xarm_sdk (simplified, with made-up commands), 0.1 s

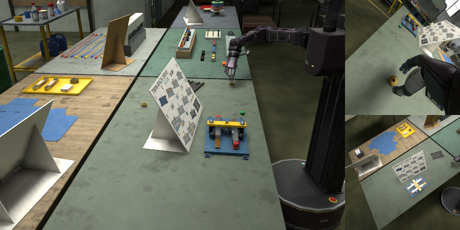R 483 -193 49, 0 0 -100, 50 86 0, 43, tips 12 11 104, 20 67 106, 5 67 105, -8 34 56, -18 33 50. Base. Camera 1046 1540 739, -10 -88 -46, -99 12 -2
arm.set_servo_cartesian([483.5, -193.3, 49.0, 179.9, 0.2, 149.9])
arm.set_gripper_position(454)
arm.move_thumb(12.4, 11.3, 104.4)
arm.move_index(19.5, 66.9, 105.6)
arm.move_middle(5.5, 67.0, 105.2)
arm.move_ring(-8.3, 33.8, 55.6)
arm.move_little(-17.9, 33.0, 50.2)
base.move(0.0, 0.0, 0.0)

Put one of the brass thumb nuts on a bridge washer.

arm.set_servo_cartesian([483.3, -192.8, 47.6, 179.8, 0.2, 149.9])
arm.set_gripper_position(455)
arm.move_thumb(12.5, 11.1, 104.8)
arm.move_index(19.6, 66.2, 104.9)
arm.move_middle(5.5, 67.1, 105.1)
arm.move_ring(-8.2, 33.8, 55.9)
arm.move_little(-17.7, 33.0, 50.3)
